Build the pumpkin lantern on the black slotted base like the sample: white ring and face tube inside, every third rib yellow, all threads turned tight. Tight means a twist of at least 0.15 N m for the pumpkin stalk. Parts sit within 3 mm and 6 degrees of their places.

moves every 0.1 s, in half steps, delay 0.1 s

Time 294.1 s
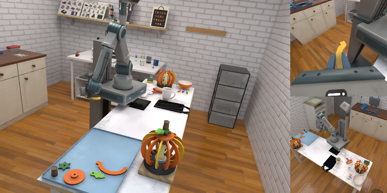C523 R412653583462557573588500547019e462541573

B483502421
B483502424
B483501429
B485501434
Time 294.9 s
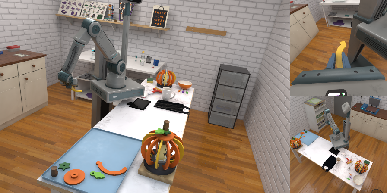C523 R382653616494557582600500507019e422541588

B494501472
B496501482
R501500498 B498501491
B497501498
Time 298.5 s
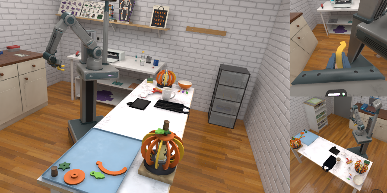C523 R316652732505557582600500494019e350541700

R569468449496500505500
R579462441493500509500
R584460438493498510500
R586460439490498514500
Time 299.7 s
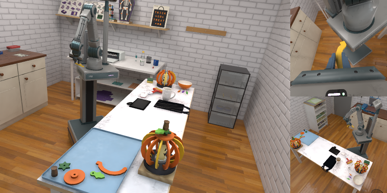C523 R370630698482576562596527496019e388520718

R607478474479498509500
R609482483477498508500
R611486490477496508500
R611490496477496506500
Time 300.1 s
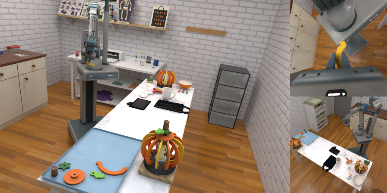C523 R393625693474584548594533493019e395518728

R611494504476498504500
R611498513476498504500
R609502520477498502500
R609506527475498499500
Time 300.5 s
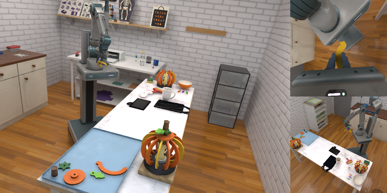C523 R417624695469590532593536489019e399517735

R607510534475498499500
R603512539476496497500
R602516543476496497500
R599518549476498495500
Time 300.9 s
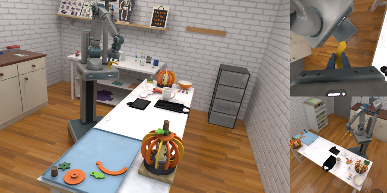C523 R439627703469594515593533486019e402517737

R594522556477498493500
R591524559477496493500
R591526561477496492500
R588528562478498490500e551514473
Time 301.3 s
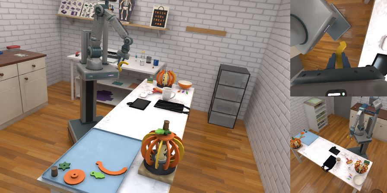C523 R459631715472596497595527483019e409518735

R585530566478498490500e560518473
R585530568479498488500e569522482
R582530571479496488500e576526495
R582530571479496486500
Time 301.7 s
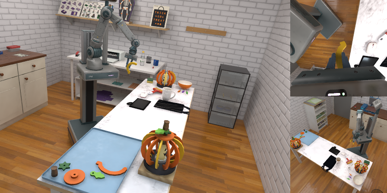C523 R478638730480596480597516481019e422522730

R582530571480498484500
R582530571482498482500
R580530570482498482500
R579530572482496482500
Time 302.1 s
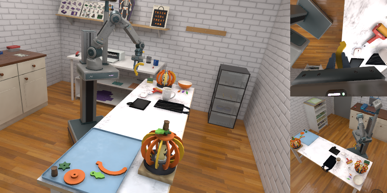C523 R495644746492594466598502482019e440529733

R579530572483496481500
R581530573485496481500e568550553
R580530570486498482500e566556552
R580532570490498483500
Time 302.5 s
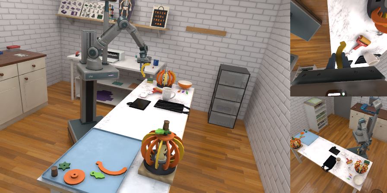C523 R512651762505589455598487485019e456539745

R578534570493498488500
R573534564494498490500
R559532548
R541524532
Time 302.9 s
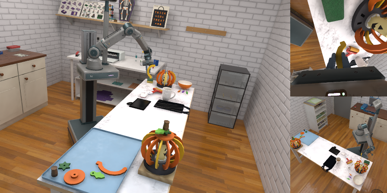C523 R529659777513586450597478487019e469553757

R521512514501500498500
hold
hold
hold
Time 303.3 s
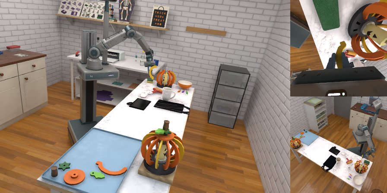C523 R532661780514586451597477487019e472558761

hold
hold
R504502514496500499500
R512508524490502497500
R526520524485504494500
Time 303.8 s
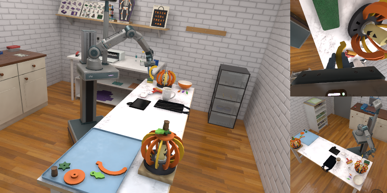C523 R533661781514585450596477487019e473559762

R542528514482504491500
R543526502487502494500
R534520497e519540507
R518510495
